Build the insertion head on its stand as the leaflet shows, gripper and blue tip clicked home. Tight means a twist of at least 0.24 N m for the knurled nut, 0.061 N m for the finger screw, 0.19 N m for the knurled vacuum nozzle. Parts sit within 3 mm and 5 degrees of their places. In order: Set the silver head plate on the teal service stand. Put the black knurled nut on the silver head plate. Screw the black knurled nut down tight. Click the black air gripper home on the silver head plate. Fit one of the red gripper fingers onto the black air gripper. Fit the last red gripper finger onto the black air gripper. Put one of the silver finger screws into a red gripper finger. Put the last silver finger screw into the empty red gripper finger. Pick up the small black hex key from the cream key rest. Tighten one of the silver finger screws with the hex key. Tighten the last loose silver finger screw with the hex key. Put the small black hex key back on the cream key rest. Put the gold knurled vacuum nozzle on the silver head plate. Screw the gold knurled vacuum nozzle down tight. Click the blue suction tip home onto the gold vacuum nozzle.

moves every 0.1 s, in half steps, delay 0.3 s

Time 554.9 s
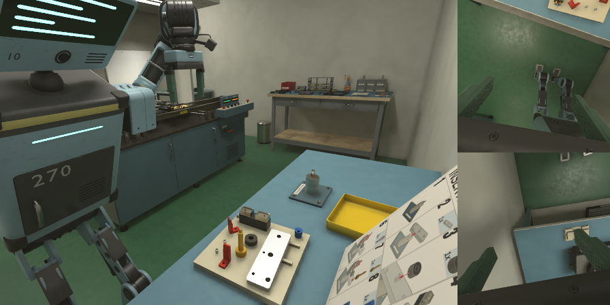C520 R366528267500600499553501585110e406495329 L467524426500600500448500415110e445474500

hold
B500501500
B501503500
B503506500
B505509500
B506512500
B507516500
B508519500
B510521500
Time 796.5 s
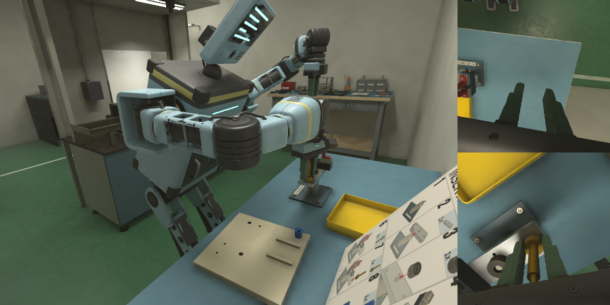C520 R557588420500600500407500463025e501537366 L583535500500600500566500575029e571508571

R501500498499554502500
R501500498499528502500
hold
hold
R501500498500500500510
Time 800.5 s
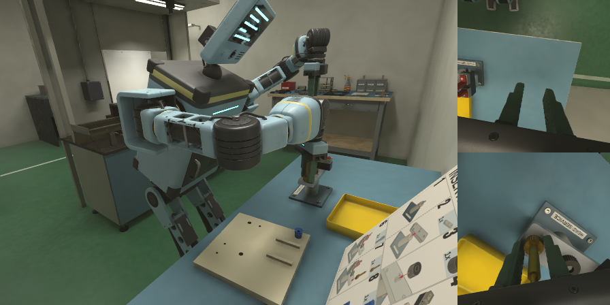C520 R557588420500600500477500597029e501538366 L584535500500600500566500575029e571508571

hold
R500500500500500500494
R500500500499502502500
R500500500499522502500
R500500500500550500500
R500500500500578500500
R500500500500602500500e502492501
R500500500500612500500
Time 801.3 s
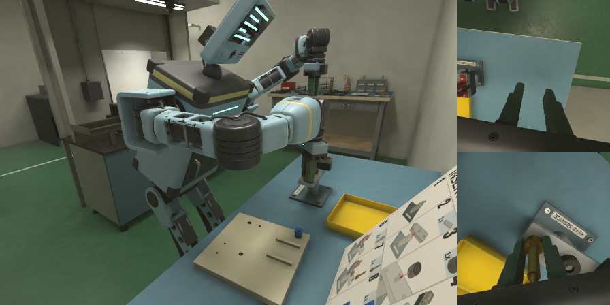C520 R557588420500600500489500599025e501538366 L584535500500600500566500575029e571508571

R500500500499616502500
R500500500499616502500
R500500500499616502500
R500500500499616502500
R502500501499616502500
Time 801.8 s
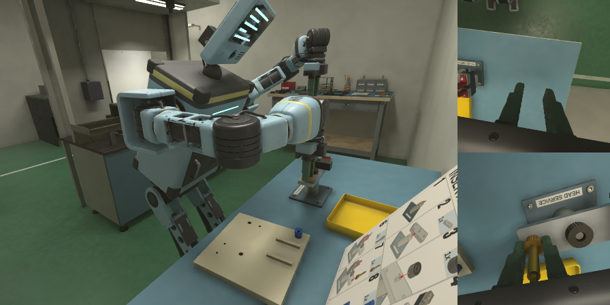C520 R557588419500600500577500564025e501537366 L584535500500600500566500575029e571508571

R502500501499616502500
R502500501499616502500
R502500501500616500500
R502500501500616500500e500494500
R502500501500616500500
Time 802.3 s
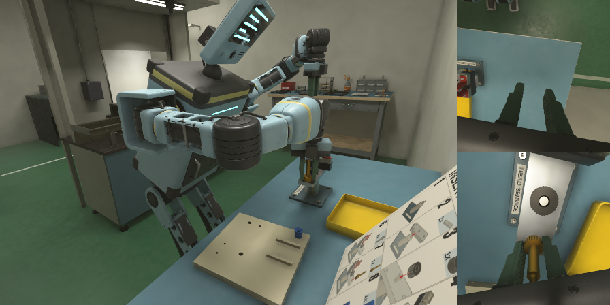C520 R557588419500600500592500460025e501538366 L583534500500600500566500575029e571508571

R502500501500616500500
R503498499500616500500
R503498499500616500500
R503498499499616502500
R503498499499616502500
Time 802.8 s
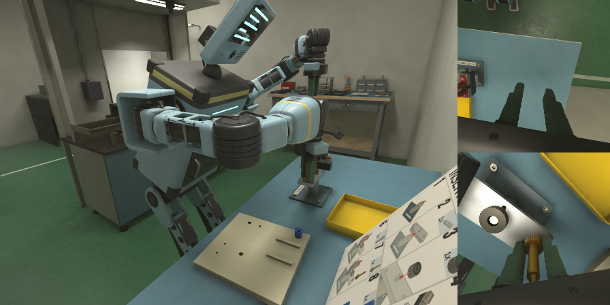C520 R557588420500600500506500400025e501538366 L584535500500600500566500575029e571508571

R503498499500600500500
R503498499500576500500
R500500500500562500500e500494500
R499500502500560500500
R501500503500560500500
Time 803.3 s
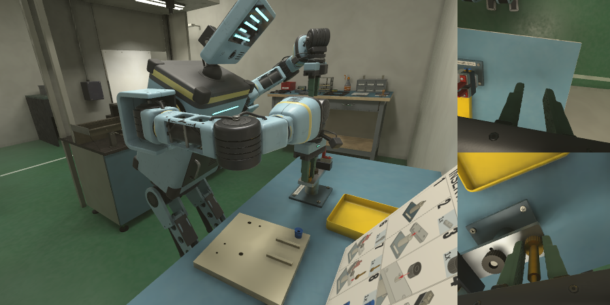C520 R557588419500600500420500441026e501538366 L584535500500600500566500575029e571508571

R502500501500560500500
R502500501500558500500
R502500501500558500500
R502500501500542500500
R502500501500520500500
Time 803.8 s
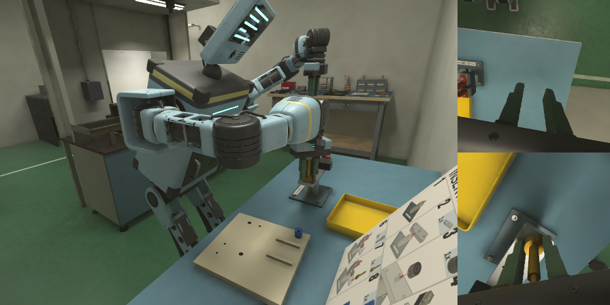C520 R557588419500600500400500491026e501537366 L584535500500600500566500575029e571508571

hold
hold
R501500498500500500510
hold
R500500500
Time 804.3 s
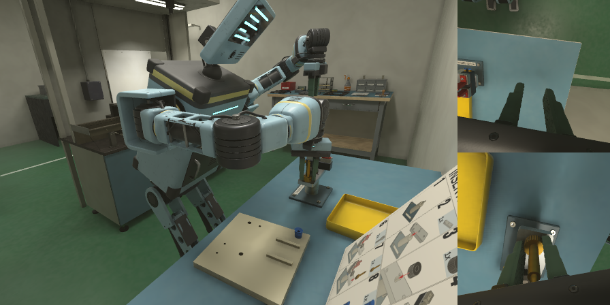C520 R557588420500600500401500516025e501537366 L584535500500600500566500575029e571508571

hold
R500500500500492500500
R500500500500468500500
R500500500500442500500
R500500500500420500500
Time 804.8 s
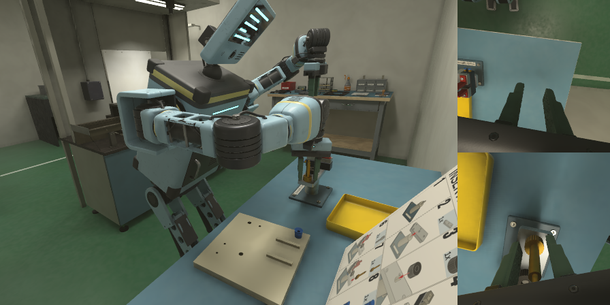C520 R557588420500600500401500515035e501537366 L584535500500600500566500575029e571508571

R500500500500406500500
R500500500501398498500
R500500500501398498500
R500500500500398500500
R500500500500404500500
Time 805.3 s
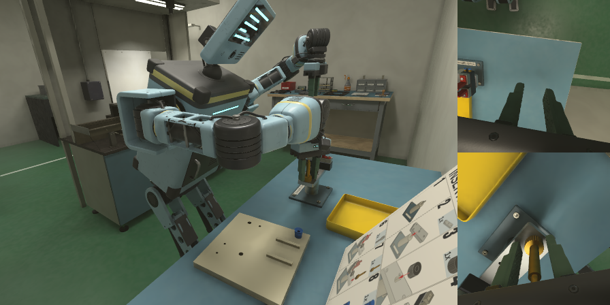C520 R557588420500600500414500450035e501538366 L584535500500600500566500575029e571508571

R502500501500426500500e500494500
R500500500500452500500
R500500500500476500500
hold
hold
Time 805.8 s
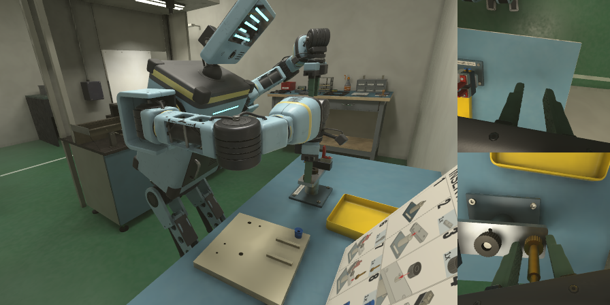C520 R557588420500600500478500402035e501537366 L584535500500600500566500575029e571508571

R500500500500502500494
hold
R500500500500500500494
hold
R500500500500500500494
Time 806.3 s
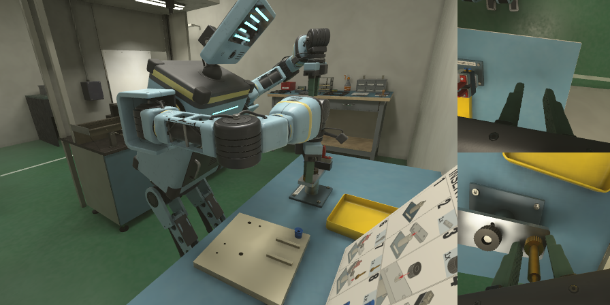C520 R557588420500600500484500401029e501537366 L584535500500600500566500575029e571508571

hold
R500500500500506500494
R500500500500522500500
R500500500500540500500
R500500500500548500500
R500500500500548500500
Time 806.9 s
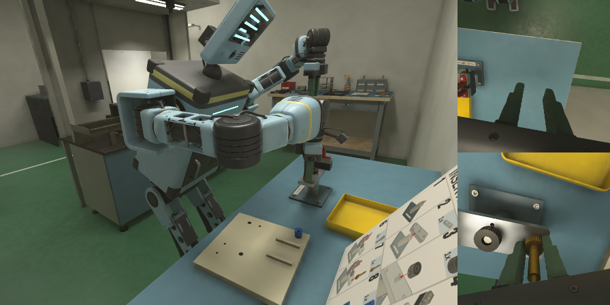C520 R557588420500600500478500402025e501537366 L584535500500600500566500575029e571508571

R500500500500548500500
R500500500500542500500
R500500500500524500500
hold
hold
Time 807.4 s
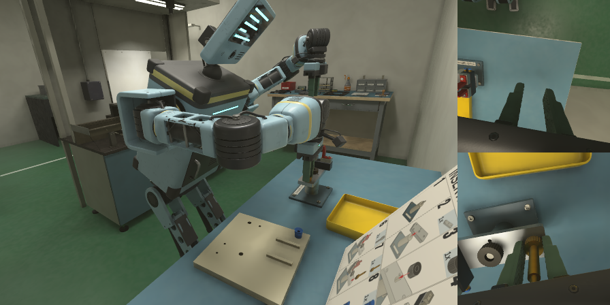C520 R557588419500600500440500420026e501538366 L584535500500600500566500575029e571508571

R500500500500502500516
hold
hold
hold
hold
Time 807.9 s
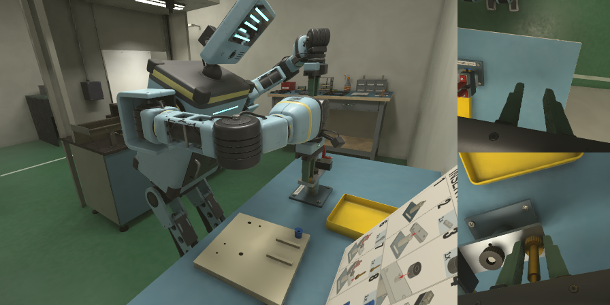C520 R557588419500600500437500422041e501538366 L584535500500600500566500575029e571508571

hold
R500500500500500500494
hold
R500500500500500500494
hold
R500500500500500500494
hold
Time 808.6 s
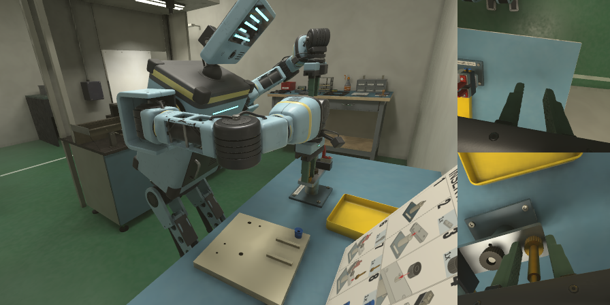C520 R557588419500600500437500422030e501538366 L584535500500600500566500575029e571508571

R500500500500500500494
hold
R500500500500504500494
R500500500500520500500
R500500500500536500500
R500500500500544500500
R500500500500540500500
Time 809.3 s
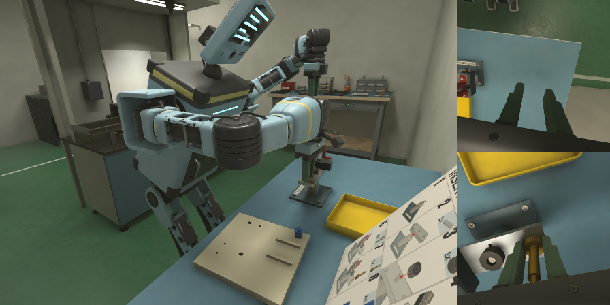C520 R557588419500600500433500426025e501538366 L584535500500600500566500575029e571508571

R500500500500522500500
hold
hold
R502500501500502500516
hold
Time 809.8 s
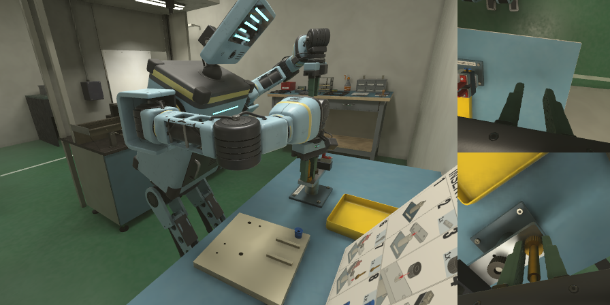C520 R557588419500600500417500445025e501538366 L584535500500600500566500575029e571508571

hold
hold
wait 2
R498470499
R500436500
R499412502
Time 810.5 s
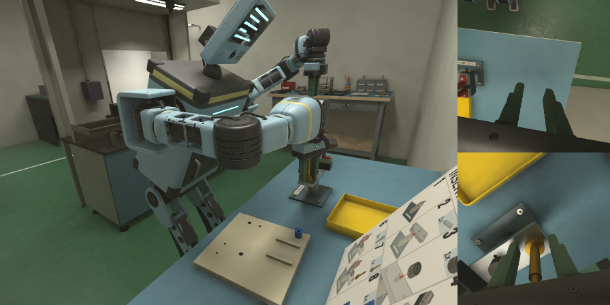C520 R557588420500600500416500446041e501538366 L584535500500600500566500575029e571508571

R498408496
R489422472e482454487
R478448447500502500500e463458468
R471492429502504501500e449486453
R468528418
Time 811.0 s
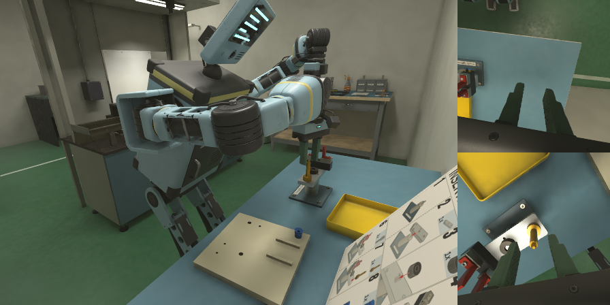C520 R557569419501600500416500445041e500526365 L584535500500600500566500575029e571508571

R467548415500504500500
R466550417500504500497
R465548416499504502500
R466548417
R469552423498502499500
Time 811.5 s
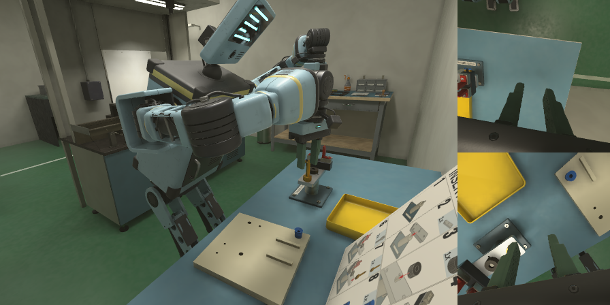C520 R548572398500600500414501448041e484529352 L584535500500600500566500575029e571508571

R473556432498504499500
R479560450
R487564467
R494560482
R497552493
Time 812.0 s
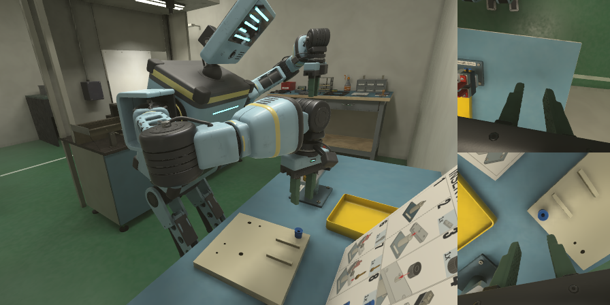C520 R540586377500600500413500451038e469538344 L584535500500600500566500575029e571508571

R498530499
hold
R500500500
hold
hold
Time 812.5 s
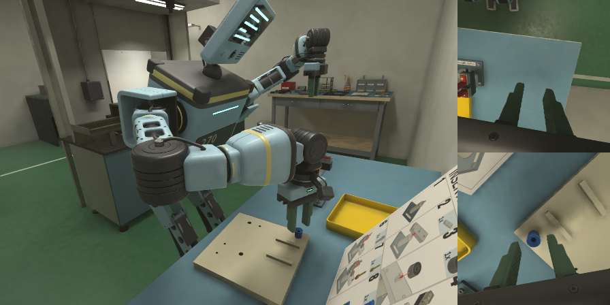C520 R539599374500600500413500451038e467543343 L584535500500600500566500575029e571508571

R500506500e498496499
R501512498e498500499
R501514498e500504500
R500514500e502504501
R500514500
R500512500
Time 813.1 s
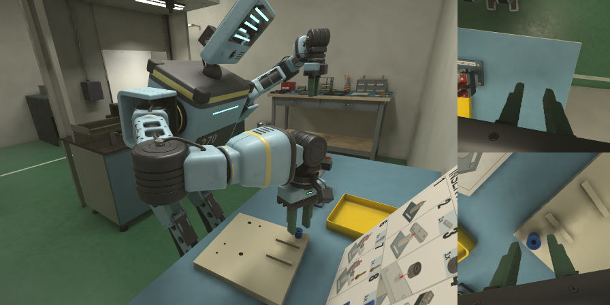C520 R539601374500600500413500451038e467543343 L584535500500600500566500575029e571508571

hold
hold
hold
R500500500502500501492
hold
R500500500500500500492
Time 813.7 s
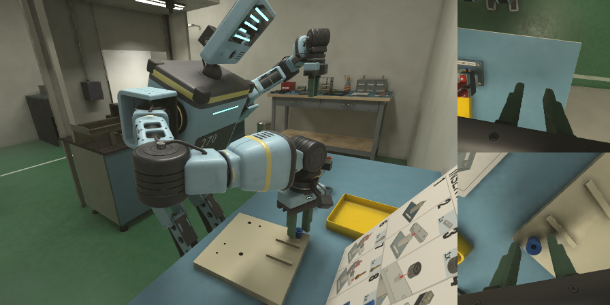C520 R539603374500600500413500451038e468544343 L584535500500600500566500575029e571508571

hold
R500500500500500500492
hold
R500500500500500500492
hold
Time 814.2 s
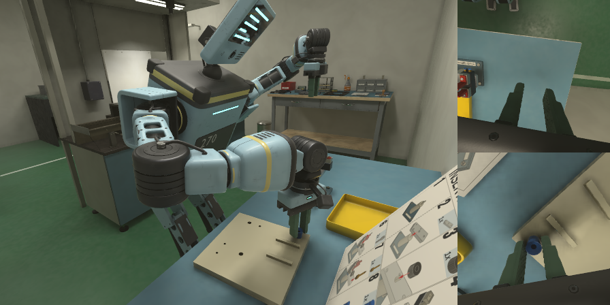C520 R539603374500600500413500451020e468544343 L584535500500600500566500575029e571508571

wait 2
R501472503
R505442508
R510422522
R515416542
R523420558
R528432570
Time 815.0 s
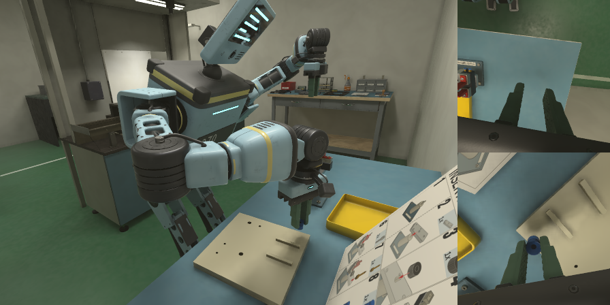C520 R540593376500600500413500451019e469539344 L584535500500600500566500575029e571508571

R531438577
R531438577e559458538
R532438575
R532438575
R531438577
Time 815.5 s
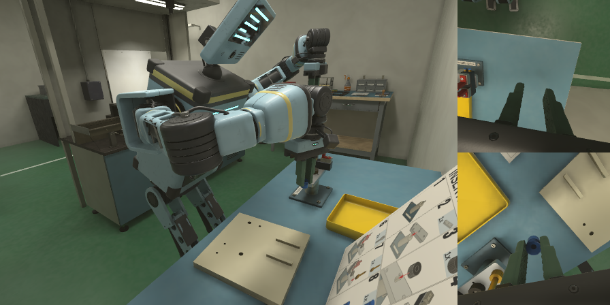C520 R547573395500600500413500451019e484529352 L584535500500600500566500575029e571508571

R529444576
R527472568
R524506557
R514534534
R504544512
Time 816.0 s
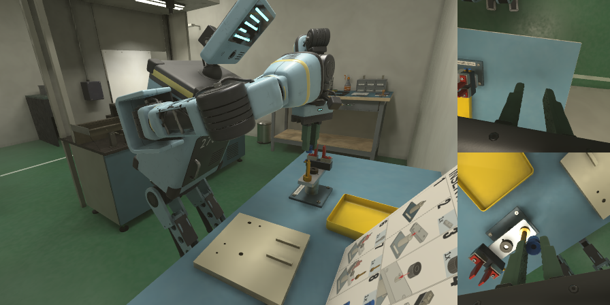C520 R555559415500600500413500451019e498520365 L584535500500600500566500575029e571508571

R499530502
hold
R500500500
hold
hold
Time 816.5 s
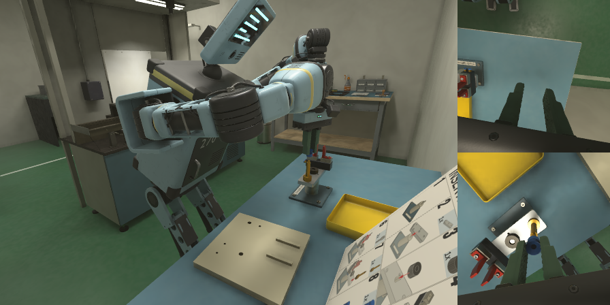C520 R557566420500600500413500451019e501524367 L584535500500600500567500575029e571508571

R500506500
R500510500
R500512500
R501510498
R501508498
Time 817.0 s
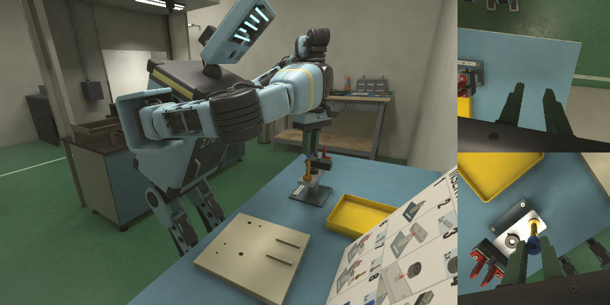C520 R557567420500600500413500451019e501524367 L584535500500600500566500575029e571508571

R500508500
R500508500
R500506500
hold
R500504500
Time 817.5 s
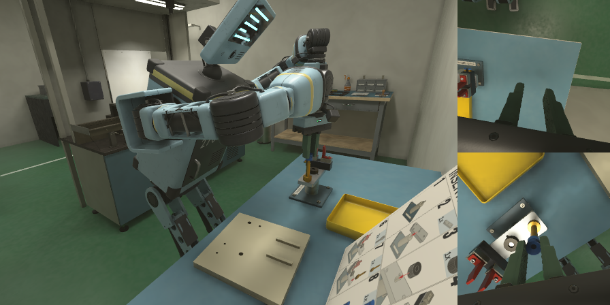C520 R557569419500600500413500451019e501526367 L584535500500600500566500575029e571508571

hold
hold
R500508500
R500516500
R500520500
R500524500
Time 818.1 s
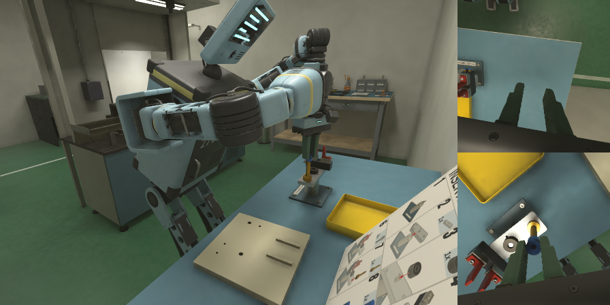C520 R557570419500600500413500451019e501526367 L584535500500600500566500575029e571508571

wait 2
R500512500
R500508500
R500502500
R500498500
hold
